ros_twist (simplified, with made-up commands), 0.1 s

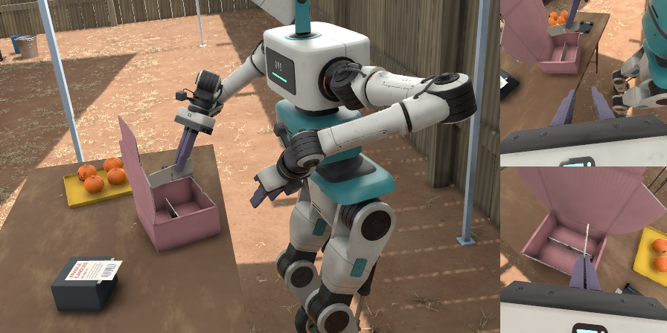R 456 -66 947, 51 18 -84, 35 -94 1, 2. L 324 286 974, 18 -67 -72, -97 -26 0, 39. Base. Camera 706 1440 1633, -27 -86 -42, -94 34 -9

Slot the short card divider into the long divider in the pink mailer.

right_twist: {linear: {x: 0.043, y: 0.172, z: -0.038}, angular: {x: 0.02, y: 0.07, z: -0.71}}
right_gripper: {position: 0.003}
left_twist: {linear: {x: 0.000, y: 0.000, z: 0.000}, angular: {x: 0.00, y: 0.00, z: 0.00}}
left_gripper: {position: 0.039}
cmd_vel: {linear: {x: 0.000, y: 0.000}, angular: {z: 0.00}}
